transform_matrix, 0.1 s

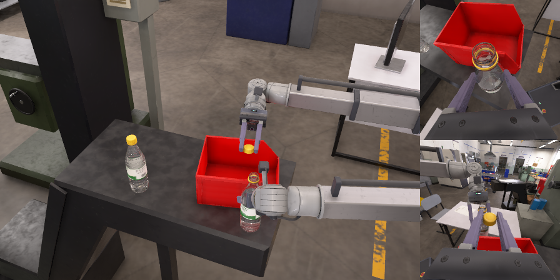R 746 -454 241, 55 81 -22, 83 -56 0, 31. L 771 -371 123, -19 -67 -72, -96 27 0, 64. Camera 1179 262 936, -31 -72 -63, -92 40 0
right matrix: 0.129 0.827 0.548 0.746 0.182 -0.563 0.806 -0.454 0.975 -0.004 -0.223 0.241; gripper: 0.031
left matrix: -0.191 -0.964 -0.187 0.771 -0.694 0.267 -0.668 -0.371 0.694 0.002 -0.720 0.123; gripper: 0.064

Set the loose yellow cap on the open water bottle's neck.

right matrix: 0.120 0.864 0.490 0.744 0.198 -0.504 0.841 -0.422 0.973 -0.004 -0.231 0.240; gripper: 0.025
left matrix: -0.185 -0.966 -0.180 0.771 -0.697 0.258 -0.670 -0.371 0.693 0.001 -0.721 0.124; gripper: 0.054
